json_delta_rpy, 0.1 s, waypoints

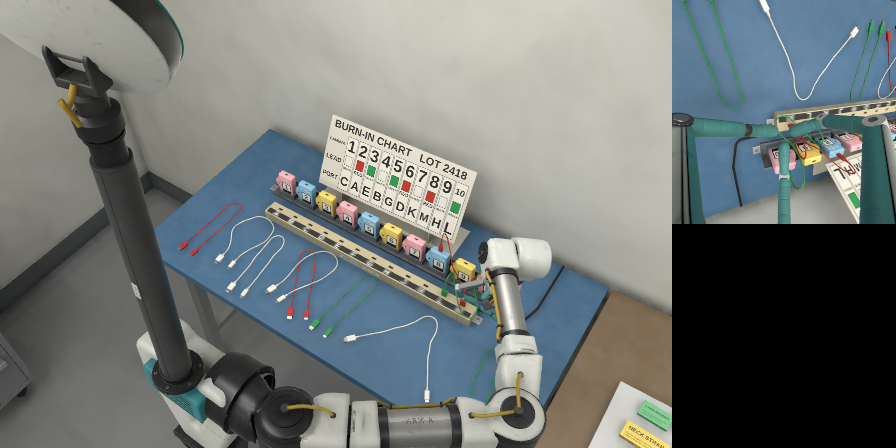R 630 -292 921, 5 32 -94, 50 81 31, 17, tips 0 -15 168, 13 7 168, -13 8 167. Base. Camera -284 -604 2300, 51 41 -75, 59 -81 -4

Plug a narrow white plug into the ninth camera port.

{"arm": {"position": {"x": -55.0, "y": 1.5, "z": -7.5}, "rotation": {"roll": -7.3, "pitch": 6.3, "yaw": -11.7}, "thumb": {"thumb_x": 0.0, "thumb_y": 0.2, "thumb_z": -0.1}, "index": {"index_x": 0.3, "index_y": 0.1, "index_z": 0.1}, "middle": {"middle_x": -0.3, "middle_y": 0.8, "middle_z": 0.2}}, "base": {"forward": -0.3, "left": 0.0, "turn_left": 0.0}}
